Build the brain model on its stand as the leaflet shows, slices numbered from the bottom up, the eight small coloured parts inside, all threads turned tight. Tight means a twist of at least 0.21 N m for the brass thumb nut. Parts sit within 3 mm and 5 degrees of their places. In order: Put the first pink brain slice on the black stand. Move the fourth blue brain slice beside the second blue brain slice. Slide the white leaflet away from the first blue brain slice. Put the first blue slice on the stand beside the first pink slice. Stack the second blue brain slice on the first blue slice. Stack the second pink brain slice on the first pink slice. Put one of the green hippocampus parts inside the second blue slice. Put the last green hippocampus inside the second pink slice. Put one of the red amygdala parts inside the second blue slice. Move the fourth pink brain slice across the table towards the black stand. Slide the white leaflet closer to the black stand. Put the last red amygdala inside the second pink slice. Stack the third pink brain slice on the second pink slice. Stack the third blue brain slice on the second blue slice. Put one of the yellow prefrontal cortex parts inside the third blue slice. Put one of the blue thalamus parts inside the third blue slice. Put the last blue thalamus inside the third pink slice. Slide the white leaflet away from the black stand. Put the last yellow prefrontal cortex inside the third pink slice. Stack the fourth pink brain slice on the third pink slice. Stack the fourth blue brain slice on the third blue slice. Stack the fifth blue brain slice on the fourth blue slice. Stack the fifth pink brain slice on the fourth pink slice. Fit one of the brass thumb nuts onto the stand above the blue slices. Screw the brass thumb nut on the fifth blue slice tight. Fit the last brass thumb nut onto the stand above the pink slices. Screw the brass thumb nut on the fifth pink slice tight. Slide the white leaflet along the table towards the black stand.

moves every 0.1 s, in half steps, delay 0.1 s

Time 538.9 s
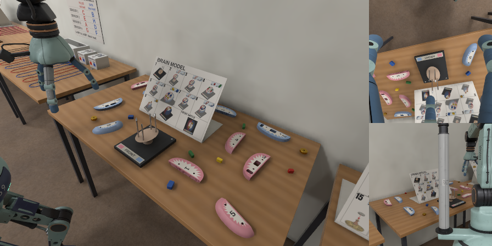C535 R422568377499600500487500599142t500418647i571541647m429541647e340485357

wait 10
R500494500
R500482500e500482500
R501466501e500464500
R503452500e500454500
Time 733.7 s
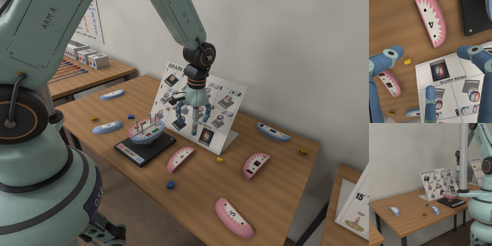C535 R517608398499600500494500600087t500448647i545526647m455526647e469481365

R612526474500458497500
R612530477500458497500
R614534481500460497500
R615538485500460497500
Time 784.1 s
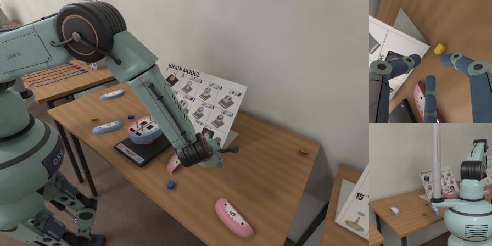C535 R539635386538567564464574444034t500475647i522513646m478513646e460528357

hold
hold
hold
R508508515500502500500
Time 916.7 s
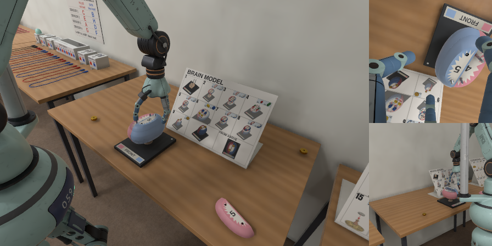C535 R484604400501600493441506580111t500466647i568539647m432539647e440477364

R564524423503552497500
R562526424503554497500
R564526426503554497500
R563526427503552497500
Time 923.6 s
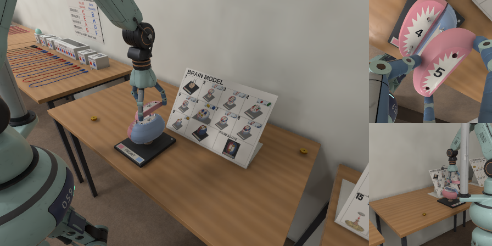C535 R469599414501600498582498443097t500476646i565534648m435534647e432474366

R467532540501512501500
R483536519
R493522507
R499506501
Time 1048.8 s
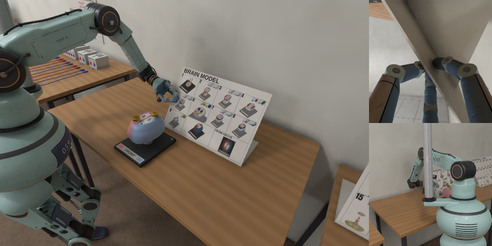C535 R495617463568521430569451553001t500492646i511506646m495503647e426534460

R457500542t500506497m510494494
R457500542i491495495
R457500542t500507497
R457500542m511494493
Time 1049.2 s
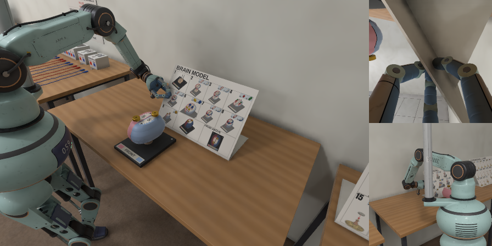C535 R487617471568521430569451553001t500492646i511506646m495503647e421536464

R458500541
R457500542
R457500542t500507496
R456500541i490495495m512493493
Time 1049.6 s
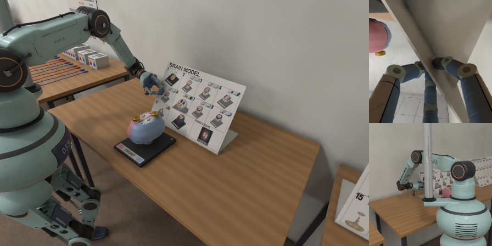C535 R478617479568521430569451553001t500492646i511505646m495503647e415539468

R456500541
R457500542t500508496i490495494
R458500541m512493492
R460500539i489495494
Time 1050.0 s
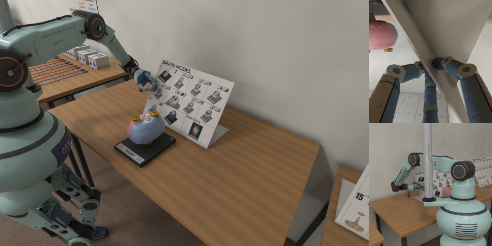C535 R467617490568521430569451553000t500492646i510505646m495503647e407543473

R466500532m513493492
R477500523
hold
hold
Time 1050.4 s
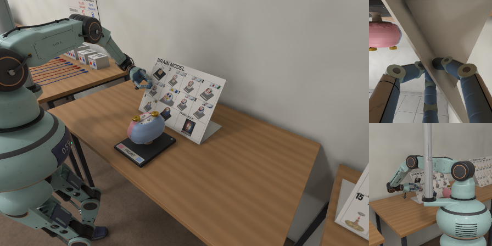C535 R462617494568521430569451553000t500492646i510505646m495503647e403546475

hold
hold
hold
R500500497
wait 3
Rt500506496i492496495m510494493
Rt500495499i500501498m498501497
Rt500485500i510507500m485509499
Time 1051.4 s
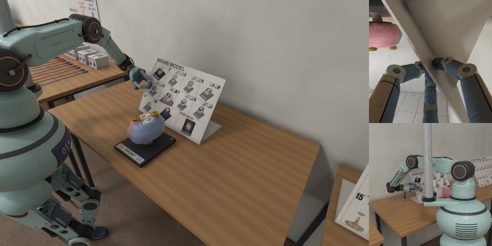C535 R462617494568521430569451553001t500492646i511505646m495503647e403546474

Rt500482501i513508501m481511500
R500500500t500485501i513508501m482511501
Ri507504501m490506501
hold
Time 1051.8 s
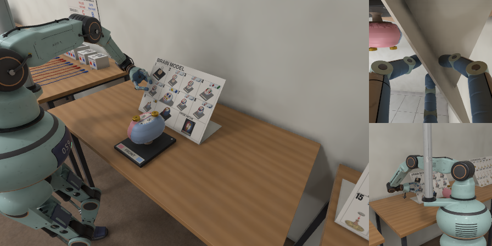C535 R462617494568521430569451553032t500475647i521512646m480512646e403546474

hold
R492500506
R477500520
R461500532
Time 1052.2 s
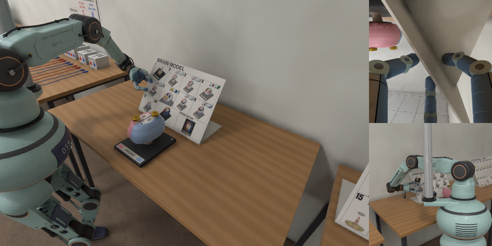C535 R461617495568521430569451553039t500472646i524514647m476514647e402547475

R447500541
R443500546
R450500541
R465500527
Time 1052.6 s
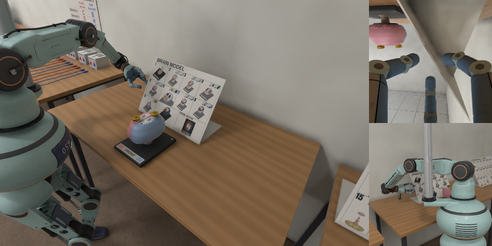C535 R451617503568521430569451553039t500472646i524514647m476514647e396553477

R484500512
hold
hold
hold
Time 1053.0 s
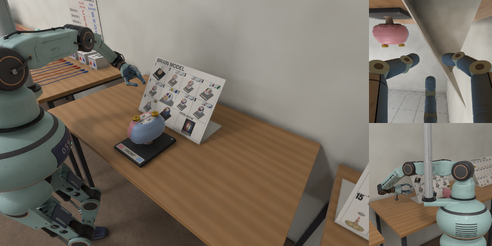C535 R446617507568521430569451553039t500472646i524514647m476514647e392557478

hold
hold
hold
hold
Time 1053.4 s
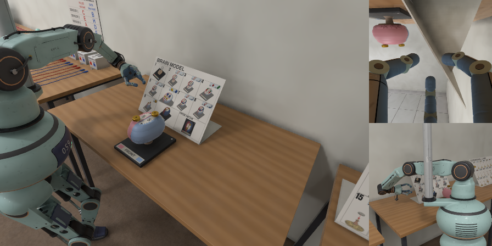C535 R446617506568521430569451553039t500472646i524514647m476514647e392557478

hold
hold
hold
hold
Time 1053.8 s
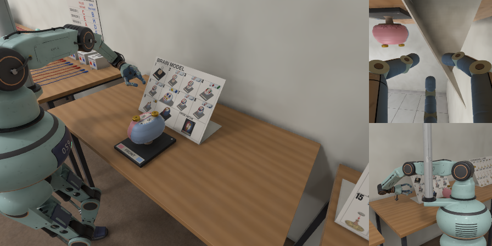C535 R446617506568521430569451553039t500472646i524514647m476514647e392557478

done
